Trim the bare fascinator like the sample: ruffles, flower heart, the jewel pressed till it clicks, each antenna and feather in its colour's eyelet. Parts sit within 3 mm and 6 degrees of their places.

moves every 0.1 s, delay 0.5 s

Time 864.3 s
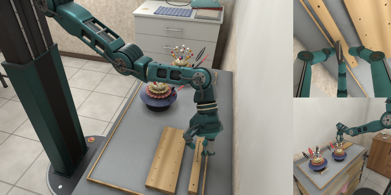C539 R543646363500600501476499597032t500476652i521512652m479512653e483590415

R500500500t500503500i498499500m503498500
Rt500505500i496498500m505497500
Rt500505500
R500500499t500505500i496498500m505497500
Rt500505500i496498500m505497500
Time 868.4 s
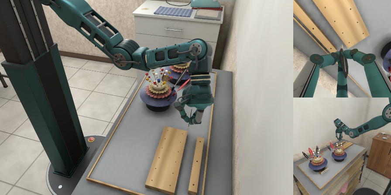C539 R537632384493600505486494599000t500494651i509505652m496502651e481590425

Rm511495493e498484501
R500499500m511495493e499487501
Rm511495493e499489500
Rm511496493
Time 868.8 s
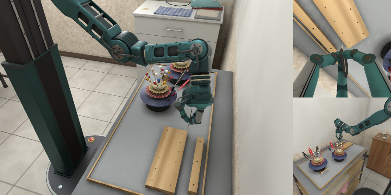C539 R537632384493600505486494599000t500494651i509505652m496502651e479583425

Rm511496493e500495500
Rm511496493
Rm511496493
Rm511496493
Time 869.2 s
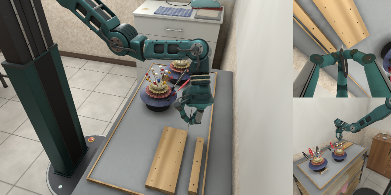C539 R537632384493600505486494599000t500494651i509505652m496502651e479576426

Rm511496493
Rm511496493
R500499502500502501500m511496493
R499498507502505503500m511496493
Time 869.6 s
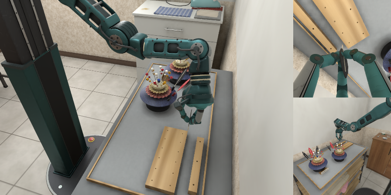C539 R537632384493600505486494599000t500494651i509505652m496502651e479574426

R498496515504509505500m511496494
R495494526505512508500m511496494
R494492536506515510500t501507496m511496494
R493491542507516511500t501507496m511496493
R492491544507516511500t501507496m511496493
R491492544507515511500t501507496m511496493
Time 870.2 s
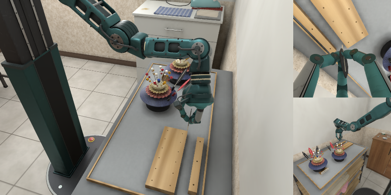C539 R537632385492599506489493599000t500494651i509505652m496502651e480573426

R492493542507515510500t501507496m511497493
R492496536507514510500t501507496m511497493
R494499529506512509500t501507496m511497494
R495502518505509506500t501507496m511497494
